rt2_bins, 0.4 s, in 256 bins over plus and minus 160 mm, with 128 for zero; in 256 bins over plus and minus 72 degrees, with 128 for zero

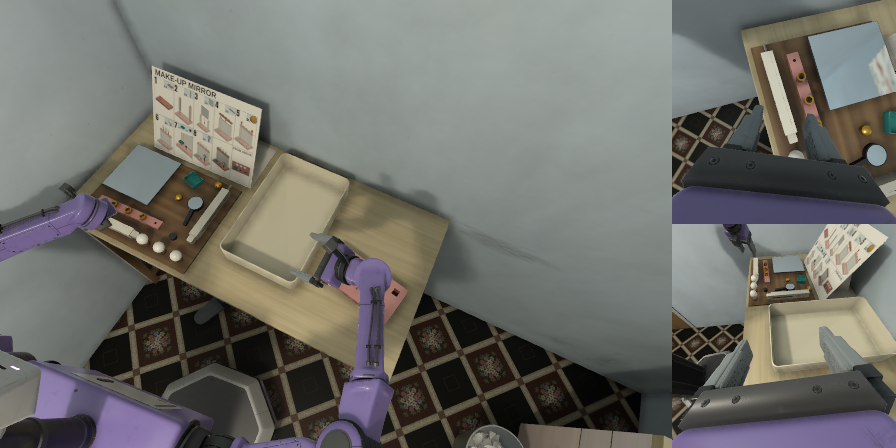R 548 -240 1064, 18 83 -53, 98 -12 15, 94. L 502 404 926, 24 46 -85, 86 -51 -4, 57. Base. Camera 236 -387 1935, 43 11 -89, 33 -94 4

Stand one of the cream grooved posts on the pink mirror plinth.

0 128 128 128 128 128 128 0 136 132 96 142 117 159 100 128 128 128
